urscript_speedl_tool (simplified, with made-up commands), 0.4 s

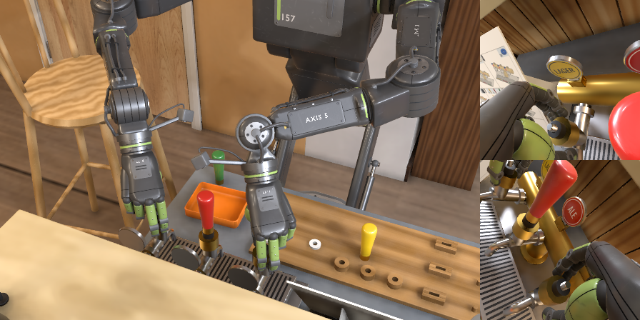R -178 830 804, 0 100 0, 24 0 -97, 42, tips 15 19 125, 24 76 126, 6 76 126, -10 42 59, -22 40 53. L 23 830 713, -1 100 0, -25 0 97, 42, tips 14 -18 124, 24 -74 126, 7 -75 126, -10 -42 58, -22 -41 53. Base. Camera 985, -1 65 76, 100 2 0

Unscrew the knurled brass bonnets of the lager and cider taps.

right: speedl(in_tool([0.001, 0.001, -0.001, 0.01, -0.01, 1.45]), a=5)
right: rq_move(148)
right: set_thumb([0.000, 0.003, 0.000])
right: set_index([0.001, -0.004, 0.000])
right: set_middle([0.000, -0.004, -0.002])
right: set_ring([0.000, -0.002, 0.013])
right: set_little([-0.002, 0.001, 0.002])
left: speedl(in_tool([0.000, 0.001, 0.000, -0.01, 0.00, 1.47]), a=5)
left: rq_move(147)
left: set_thumb([0.000, -0.003, 0.000])
left: set_index([0.000, 0.000, 0.000])
left: set_middle([0.000, 0.003, 0.000])
left: set_ring([0.000, 0.002, 0.012])
left: set_little([0.001, 0.003, 0.012])
set_base([0.000, 0.000, 0.000])
